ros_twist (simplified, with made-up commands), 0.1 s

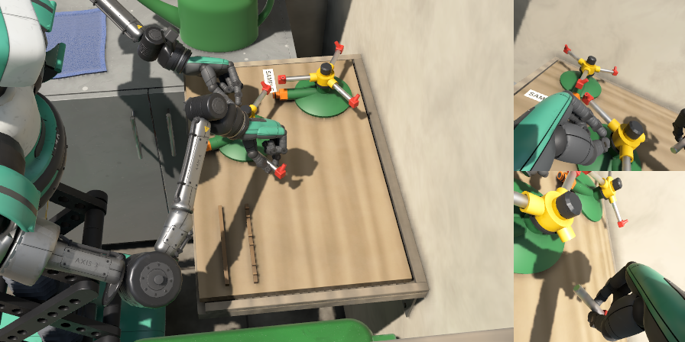R 525 48 94, 27 -37 -89, 79 62 -2, 0, tips 15 35 124, 16 56 125, 7 44 64, -10 41 58, -21 40 52. L 452 230 93, 42 -76 -49, -87 -49 0, 0, tips 15 -39 124, 16 -55 125, 6 -44 74, -10 -40 65, -21 -39 59. Base. Camera 436 -788 1191, 4 60 -80, 100 -6 1

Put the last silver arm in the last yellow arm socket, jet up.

right_twist: {linear: {x: -0.011, y: 0.118, z: -0.006}, angular: {x: -0.03, y: -0.01, z: -0.27}}
right_gripper: {position: 0.000}
right_thumb: {thumb_x: 0.000, thumb_y: 0.000, thumb_z: 0.000}
right_index: {index_x: 0.000, index_y: 0.000, index_z: 0.000}
right_middle: {middle_x: 0.000, middle_y: 0.000, middle_z: 0.000}
right_ring: {ring_x: 0.000, ring_y: 0.000, ring_z: 0.000}
right_little: {little_x: 0.000, little_y: 0.000, little_z: 0.000}
left_twist: {linear: {x: 0.000, y: 0.000, z: 0.000}, angular: {x: 0.00, y: 0.00, z: 0.00}}
left_gripper: {position: 0.000}
left_thumb: {thumb_x: 0.000, thumb_y: 0.000, thumb_z: 0.000}
left_index: {index_x: 0.000, index_y: 0.000, index_z: 0.000}
left_middle: {middle_x: 0.000, middle_y: 0.000, middle_z: 0.000}
left_ring: {ring_x: 0.000, ring_y: 0.000, ring_z: 0.000}
left_little: {little_x: 0.000, little_y: 0.000, little_z: 0.000}
cmd_vel: {linear: {x: 0.000, y: 0.000}, angular: {z: 0.00}}
